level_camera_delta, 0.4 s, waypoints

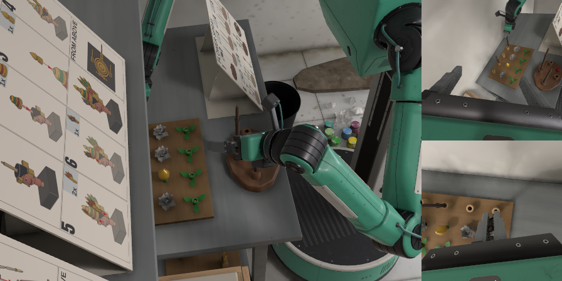R -313 1287 1132, -35 92 -15, -39 -1 92, 8. L 0 945 726, -64 55 53, 77 43 47, 110. Camera 1467, -4 79 61, 100 5 0

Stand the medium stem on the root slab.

R657462491500477499492 L500500500500500500500
